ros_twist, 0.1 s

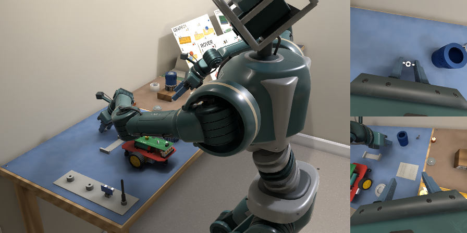R 453 -246 138, 61 29 -74, 43 -90 1, 68. L 664 -35 16, 58 -7 -81, -13 -99 -1, 29. Base. Camera -257 911 745, 47 -75 -47, -85 -52 0

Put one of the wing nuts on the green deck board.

right_twist: {linear: {x: 0.000, y: 0.000, z: 0.000}, angular: {x: 0.00, y: 0.00, z: 0.00}}
right_gripper: {position: 0.068}
left_twist: {linear: {x: -0.061, y: 0.022, z: 0.124}, angular: {x: -0.01, y: 0.00, z: -0.13}}
left_gripper: {position: 0.019}
cmd_vel: {linear: {x: 0.000, y: 0.000}, angular: {z: 0.00}}
